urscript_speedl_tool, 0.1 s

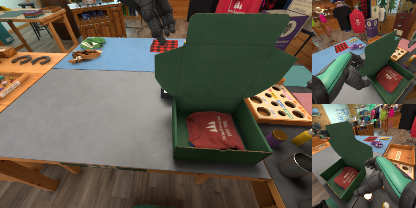R 471 245 258, -72 68 -11, -19 -5 98, 90, tips 15 -6 125, 21 99 125, 4 99 126, -13 99 122, -27 96 106. L 21 110 329, 46 88 -14, -36 4 -93, 46, tips 15 -17 124, 21 -77 125, 4 -78 125, -13 -78 122, -28 -80 109. Base. Head 6 40. Camera 504, -1 73 68, 100 1 0

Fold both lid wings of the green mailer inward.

speedl(in_tool([-0.010, 0.036, -0.018, -0.29, 0.50, 0.33]), a=5) # right
rq_move(16) # right
set_thumb([0.000, 0.000, 0.000]) # right
set_index([0.000, 0.000, 0.000]) # right
set_middle([0.000, 0.000, 0.000]) # right
set_ring([0.000, 0.000, 0.000]) # right
set_little([0.000, 0.000, 0.000]) # right
speedl(in_tool([0.034, -0.064, -0.054, 0.15, 0.27, -0.46]), a=5) # left
rq_move(133) # left
set_thumb([0.000, 0.000, 0.000]) # left
set_index([0.000, 0.000, 0.000]) # left
set_middle([0.000, 0.000, 0.000]) # left
set_ring([0.000, 0.000, 0.000]) # left
set_little([0.000, 0.000, 0.000]) # left
set_base([0.000, 0.000, 0.00])
set_head([0.00, 0.00])
